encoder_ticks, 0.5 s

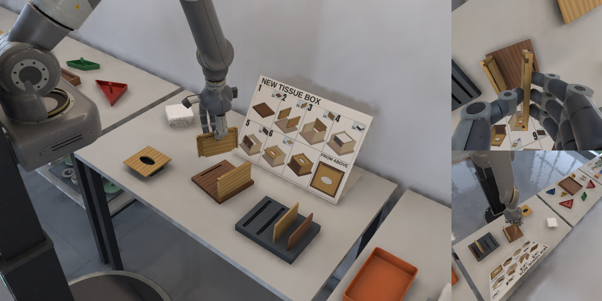R joints 16 42 6 118 -3 19 -84, 530 -62 202, 7 7 -99, 40 91 10, 3, tips 0 -14 175, 30 12 178, 0 12 178, -30 12 177. Torso joints 927. Base. Camera -181 -874 974, 53 58 -62, 74 -68 0
2230,2527,2121,3395,2017,2264,1092,3,0,-14,175,30,12,178,0,12,178,-30,12,177,927,0,0,2048

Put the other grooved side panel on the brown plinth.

2221,2649,2160,3344,1925,2206,989,0,0,13,160,30,-2,172,0,-2,172,-30,-2,172,927,0,0,2048
